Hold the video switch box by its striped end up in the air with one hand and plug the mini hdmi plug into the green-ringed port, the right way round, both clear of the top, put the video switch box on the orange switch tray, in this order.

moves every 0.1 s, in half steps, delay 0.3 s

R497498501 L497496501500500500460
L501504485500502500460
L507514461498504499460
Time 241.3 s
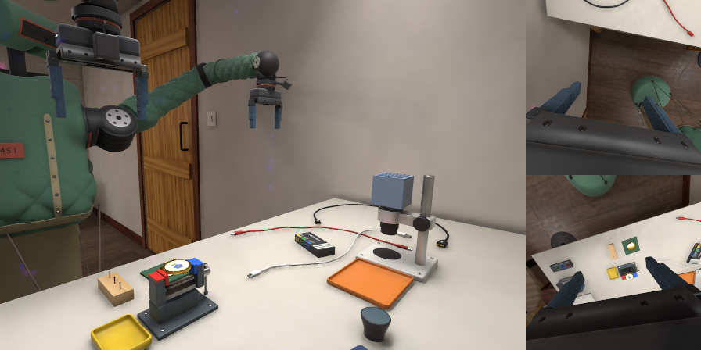C508 R434491369500600500573500568110e329453300 L501494504500600500427500432110e424431605

L517526435497506496468
L525536414497508496500
R496496498 L526542402495508496500
L526544402495508497500e603546445
L523538409495508497500e595546443
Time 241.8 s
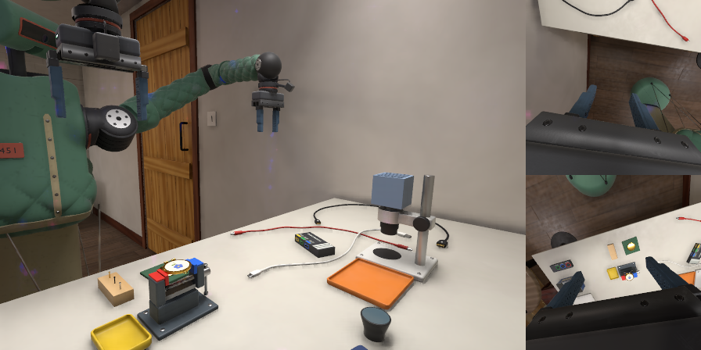C508 R434492369500600500573500568110e329453300 L504498495501600499425500434060e432433602

R495496502 L519532423495508497500e588562453
L515526432495508496500e576556456
L517526435497506496500
L516526437497506496500
L515526436496506498500e537460431
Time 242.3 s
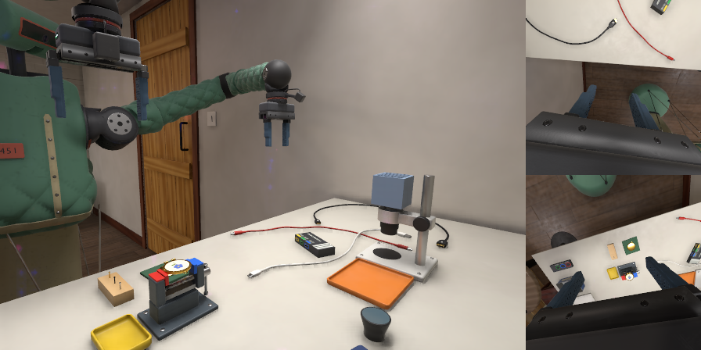C508 R434491369500600500573500568110e329453300 L511509472502600495420499440060e454444590

L516526433495506497500e529436421
L519526427495506496500e535446412
L520532421495508496500e543468410
L523536414495510497500e546474402
L526538408495510497500
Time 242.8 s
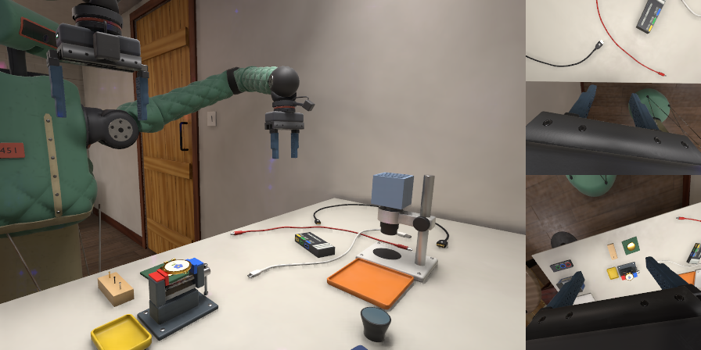C508 R434491369500600500573500568110e329453300 L516516455504600493417499444060e465440576

L525540405495508496500
L524542403495508496500
L524546403495510497500
L526550404495510497500
L526558406494508495500
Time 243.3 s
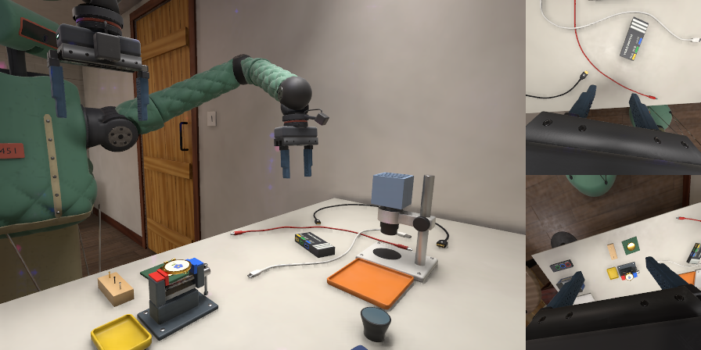C508 R434491369500600500573500568110e329453300 L523527432506599490413500450060e475433553

L523560414495506496500
L519558423495506497500
L516550433496506498500
L512536451496504498500
L507524466496504498500
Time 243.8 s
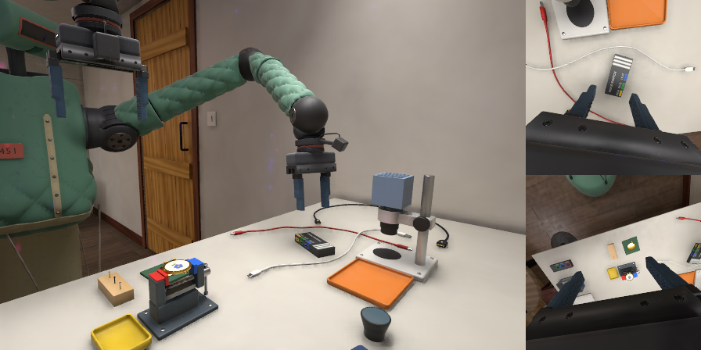C508 R434491369500600500573500568110e329453300 L530542409507599487410500457060e484433527

L501512478
L501504489
L500500496
hold
hold
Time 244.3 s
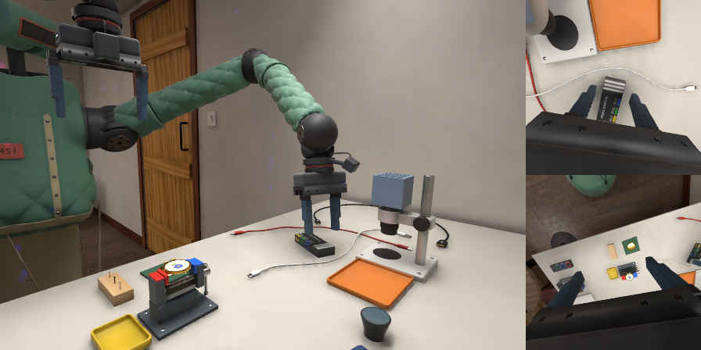C508 R434491369500600500573500568110e329452300 L533551398507599484409500460060e489438514

hold
L496496500
L496498500
L496512498501500498500
L497528496
L495536496
L496536498
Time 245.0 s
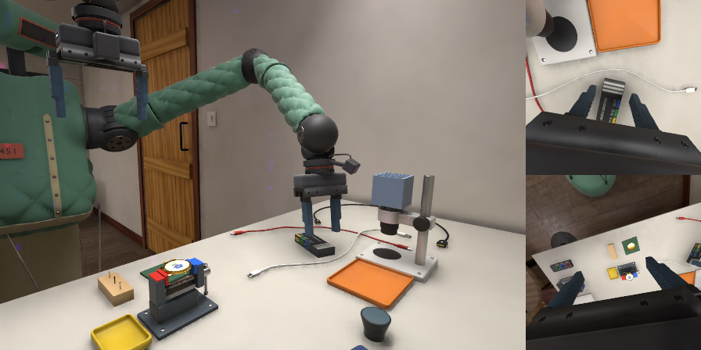C508 R434491369500600500573500568110e329452300 L533551398507598484409500460060e489438513

L497526501
L497514501500500500460
L497504501500500500460
L497500501500500500460
L497498501500500500460
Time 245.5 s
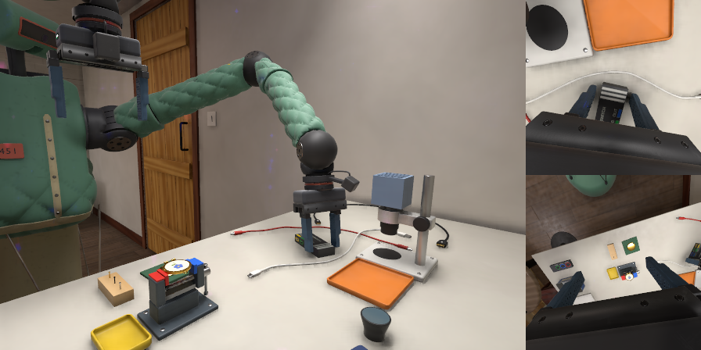C508 R434491369500600500573500568110e329452300 L533560397507599484409500460060e490441510

L497498501498500499490
L497498501498500499490
L497498501500500500490
hold
hold
hold
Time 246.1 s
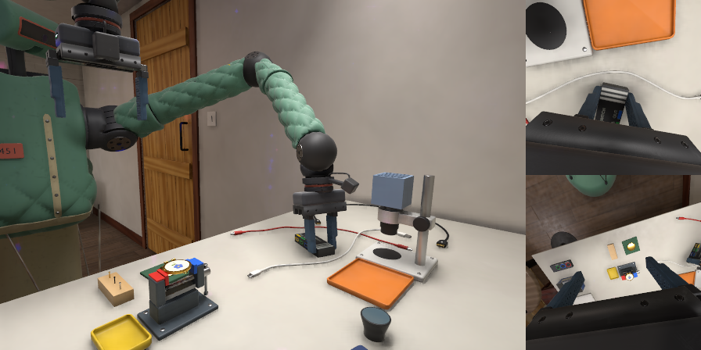C508 R434491369500600500573500568110e329452300 L533561397507598484409500460043e491441509

L496476500498504499500
L491458500498508499500e497494501
L484456501500520500500
L476472500503530499500
L476486500501536498500
L476494500500538500500
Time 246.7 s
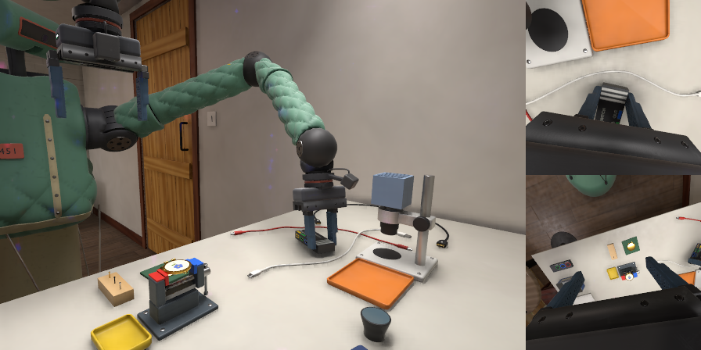C508 R434492369500600500573500568110e329452300 L533557397507598483407500462043e490440511

L475498501499538502500
L473498501500538500500
L473498501500538500500
L473500501500538500500
L475504501500538500500
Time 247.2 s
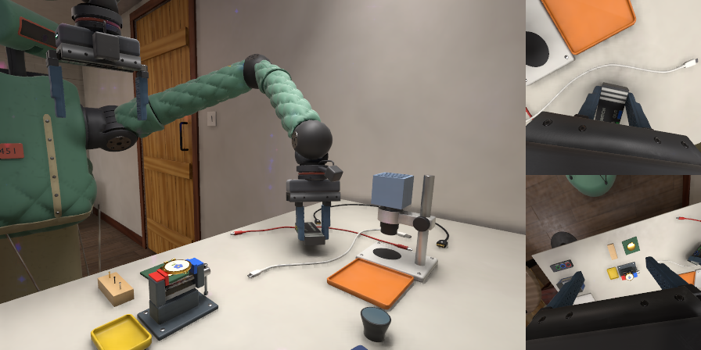C508 R434491369500600500573500568110e329452300 L527554397502598483400500492043e491443515

L477510502500536500500
L482518500500526500500
L487522500500516500500
L493520501
L497512501
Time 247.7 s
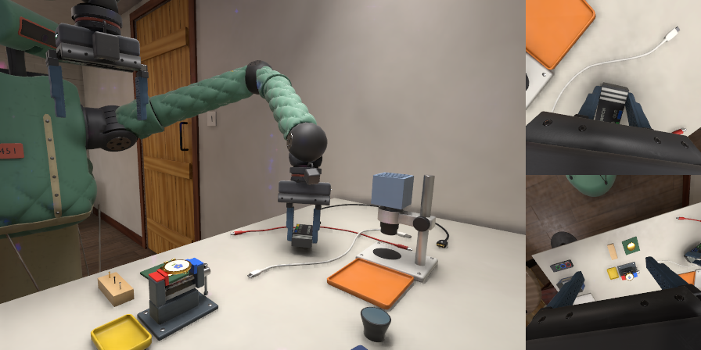C508 R434491369500600500573500568110e329452300 L522556398496598483403500525043e492447518

L497504501
L497500501
hold
hold
R518512509504508500460 L497500501500500500515
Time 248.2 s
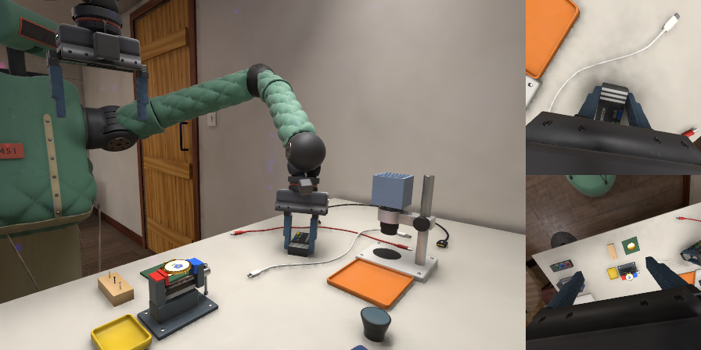C508 R434491369500600500573500568110e329452300 L520561397495598484405500532043e493449517

R541526517510516502460
R562540523515524505460
R577548530519528507460 L498492499
R580552531522532506477e575552524 L497472501
R582552532522532506500e573550528 L497450505
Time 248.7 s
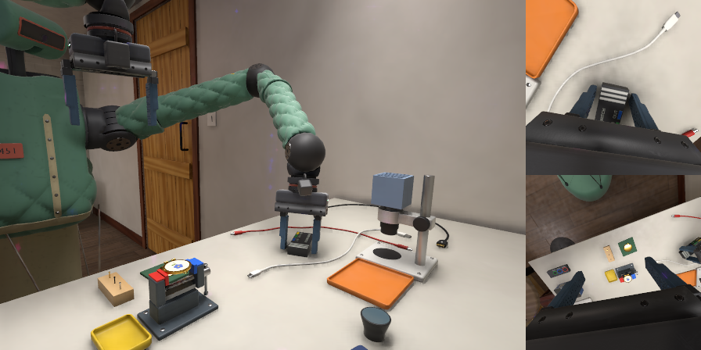C508 R439495371499600505578498562096e333454301 L520561398495599484405500532058e493450517

R579548530520532505500 L503436521500498500500
R582552532520532505500 L510432540500494500500
R584552533520532505500 L518446561498488499500
R585550531522532506500 L525462574498486499500
R585550531522532506500 L529470580500486500500
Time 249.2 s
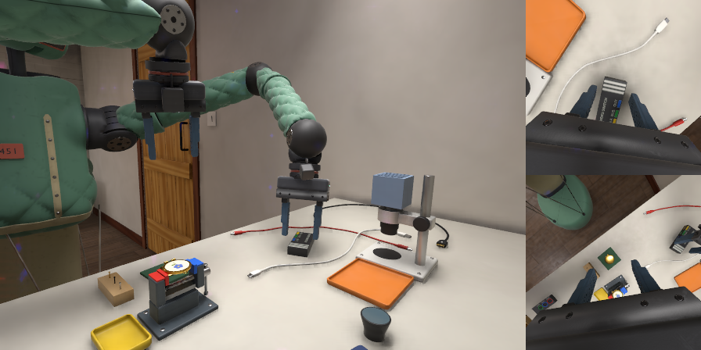C508 R461509379496597524593495537062e350465307 L521552400495598483405500531058e492447521

R584550528520532505500e563560541 L528476582500486500472
R584550528521532503500e561556544 L525478583500484500500
R585552531521532503500 L526480585500484500500
R585556531519530502500 L526486585498486499500
R586556529520530500500 L529492584498486499500
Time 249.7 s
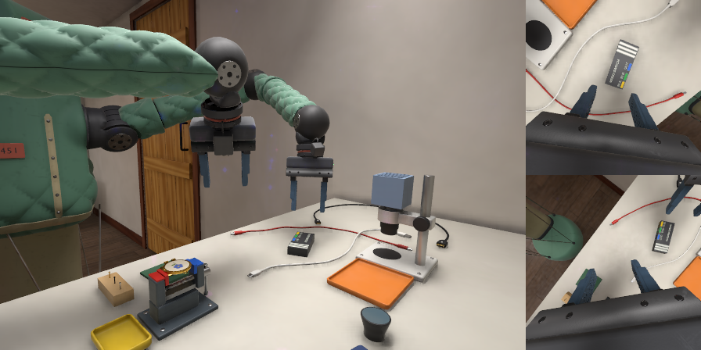C508 R484523387499591542600497509062e365479315 L528544420497598481402501519058e488449541

R587560528519530498500 L527510583499484502500
R585560527517528497500 L525524578500486500500
R573554523515522496500 L520534565500488500500
R559546519513520495500 L515534552500490500500
R543532512509516495500 L510528536500494500500
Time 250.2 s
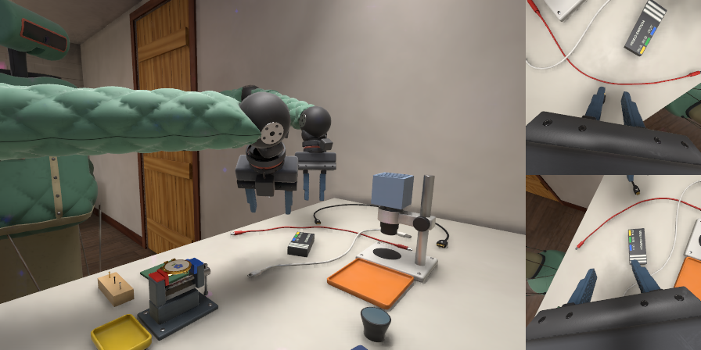C508 R507539395510582556598500482062e378494326 L536544441499598480400500505030e482460563

R531522510506512496500 L505518527500496500500
R518512504 L503510517
R507506503501504498500 L499504511501498498500
R504498502
R499496502
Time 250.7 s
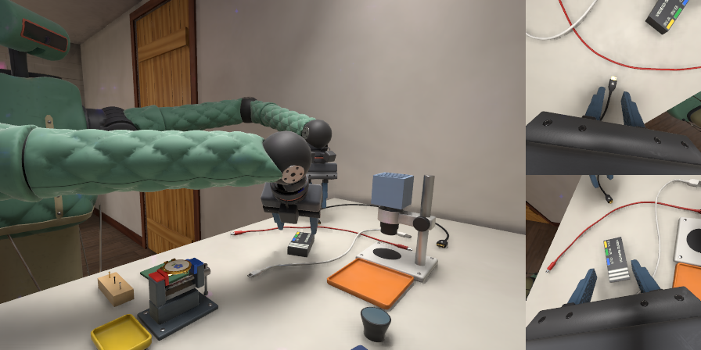C508 R520549399520577561595500468062e385504335 L540552452500598479400500499030e479471572

hold
L497496501
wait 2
R496494500 L495494502
R494492499 L494492504
L495492502
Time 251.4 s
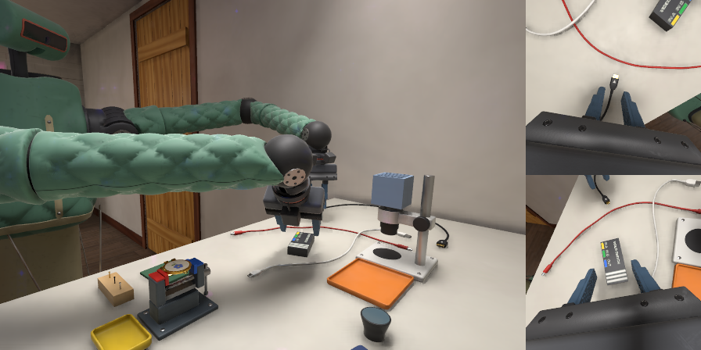C508 R521550399521577561594500467062e385505336 L540553453501598479400501498030e479472573

hold
hold
hold
R497516501 L497512496499502502500
R497534501500498500500 L498526490
